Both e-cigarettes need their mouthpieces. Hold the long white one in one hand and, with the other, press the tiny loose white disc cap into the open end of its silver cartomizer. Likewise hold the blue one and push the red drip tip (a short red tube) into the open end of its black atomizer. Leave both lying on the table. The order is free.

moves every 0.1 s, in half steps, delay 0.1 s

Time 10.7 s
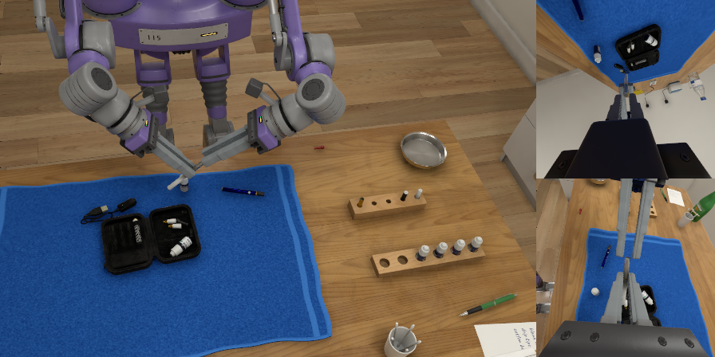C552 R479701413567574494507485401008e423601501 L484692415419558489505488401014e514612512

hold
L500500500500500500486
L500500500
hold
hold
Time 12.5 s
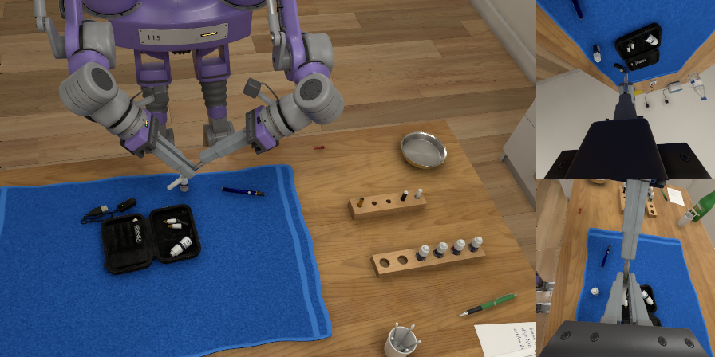C552 R479701413567574494507485401008e423601501 L484692415419558489505488401000e513612512

hold
hold
L516486503
L531474507496502499500
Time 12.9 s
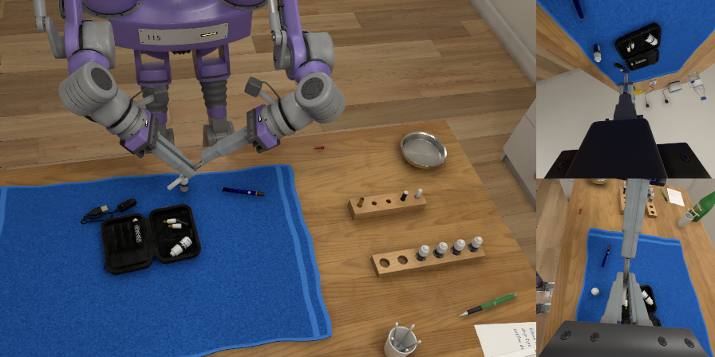C552 R479701413567574494507485401008e423601501 L484692415419558489505488401000e513612512

L529478509482514490500
L520490508468528482500
L520500510461534478500
R500502500499500502500 L525504514460538475500
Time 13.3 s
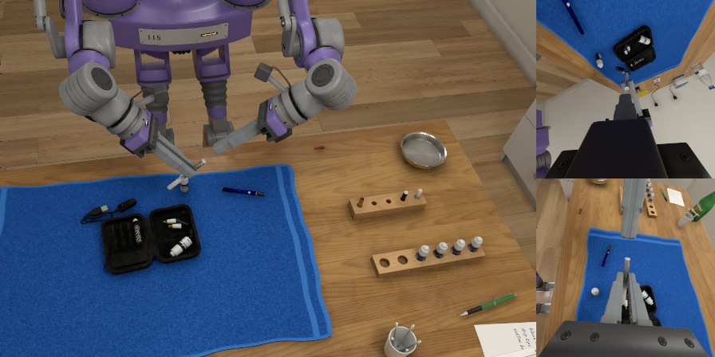C552 R479701413567574494507485401008e423601501 L490688417423562489493475403000e514609515

R502504501501502509500 L531508520460540475500
R504508499504502516500 L535514523461542476500
R511514499505504525500 L539518529463544476500
R521522500508506530500 L541522531463546476510
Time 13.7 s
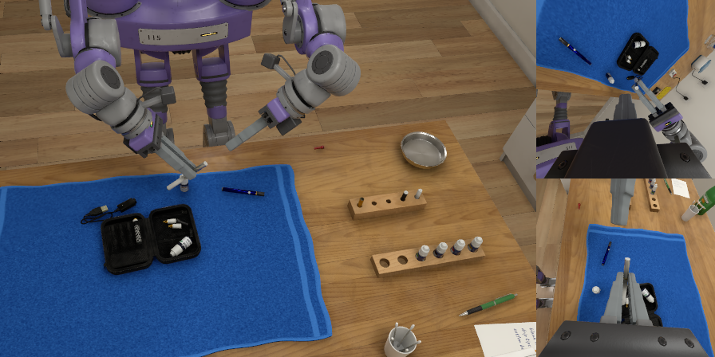C552 R479702413560579494507487401008e424601501 L497690421434574491455451425000e514605518

R534530500507506531500 L544524534466548475508
R542536500505506533500 L548528536468548475500
R548540500505506533500 L549532538470550476500
R552544501505506533500 L550534541472550477505
